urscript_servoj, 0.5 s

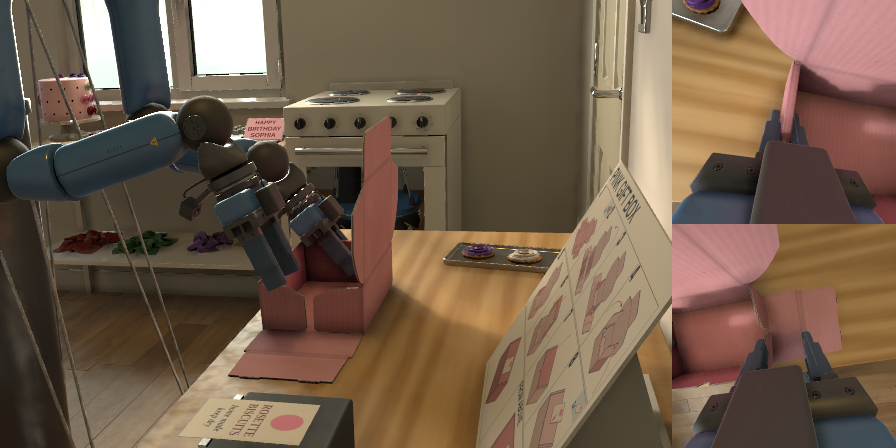R joints -2 -8 115 -1 -83 2, 472 -203 105, 42 0 -91, 0 -100 0, 51. L joints -28 -4 93 -21 -55 35, 511 63 34, 63 0 -77, 0 -100 0, 14. Torso joints 709. Base. Camera 807 -1194 435, -24 94 -25, 97 24 -4
servoj([-0.0392, -0.1385, 2.0109, -0.0146, -1.4443, 0.0361]) # right
rq_move(118) # right
servoj([-0.4871, -0.0686, 1.6255, -0.3738, -0.9669, 0.6070]) # left
rq_move(218) # left
set_torso([0.709])
set_base([0.000, 0.000, 0.0000])

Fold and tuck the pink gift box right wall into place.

servoj([0.2564, 0.1495, 1.6777, 0.0210, -1.7370, -0.2494]) # right
rq_move(116) # right
servoj([-0.4882, -0.0715, 1.6090, -0.3920, -0.9462, 0.6217]) # left
rq_move(228) # left
set_base([0.000, 0.000, 0.0004])
